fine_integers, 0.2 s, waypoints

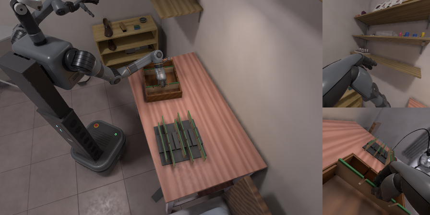R 438 -510 93, -7 -6 -100, -80 -60 9, 0, tips 16 38 123, 24 54 124, 6 53 124, -14 42 57. L 556 65 498, 40 -74 -54, -90 -21 -38, 96, tips 17 13 122, 29 -106 123, 6 -107 125, -18 -107 121. Base. Camera -440 -927 1187, 51 26 -82, 43 -90 -2
43796,-50964,9329,27317,-13630,-481,0,1637,3832,12267,2409,5374,12446,560,5348,12389,-1350,4237,5700,55597,6459,49826,18193,-17628,13195,9600,1684,1262,12196,2906,-10595,12350,560,-10687,12460,-1799,-10704,12098,0,0,0

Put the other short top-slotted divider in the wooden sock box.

43810,-50907,7577,27388,-13520,-290,0,2137,6647,10956,2310,3656,11633,560,4088,11665,-1334,4202,5716,55578,6460,49833,18191,-17627,13199,9600,1684,1261,12196,2906,-10594,12350,560,-10686,12460,-1799,-10704,12098,-3,0,-3
